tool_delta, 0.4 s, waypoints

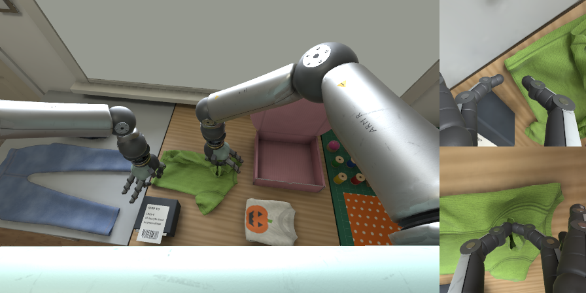R -1 708 372, 8 100 -1, 98 -8 -17, 0, tips 0 -8 143, 23 86 142, 0 4 143, -23 80 144. L -248 696 299, -3 100 -2, 71 3 70, 26, tips 0 23 145, 23 -103 129, 0 -21 147, -23 -101 131. Base. Head 0 57. Camera 748, 0 84 54, 100 0 0

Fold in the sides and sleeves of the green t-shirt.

R482512493498495553500t500510496i500503499m500487495r500498501 L500500500500500500499t500500500i500500500m500500500r500498498 B500500500
